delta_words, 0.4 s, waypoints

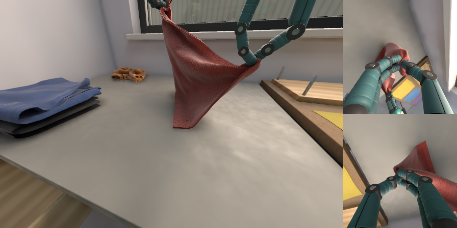R 150 20 232, -7 100 4, -87 -8 48, 0, tips 0 -4 144, 12 2 145, -12 2 145. L -28 -109 478, 39 90 20, 75 -44 50, 0, tips 0 10 146, 12 -6 146, -12 -7 147. Base. Head 14 32. Camera 979, 0 52 85, 100 0 0

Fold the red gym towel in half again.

R right 15 up 25 near 10 tipaway 3 ccw 16 tipleft 2t500528480i500478487m500479487 L left 20 near 15 tipnear 5 ccw 5 tipright 2t500468479i500524487m500525485 B500500500 E500500
